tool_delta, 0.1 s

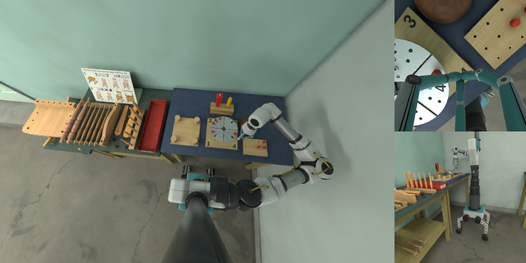R 303 874 296, 0 100 0, 15 0 -99, 0, tips 0 -4 199, 5 4 200, -6 3 199. Base. Camera 1851, -1 93 36, 100 1 0

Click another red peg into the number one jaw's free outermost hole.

R507508508500500513517t500486500i511506500m490506500 B500500500
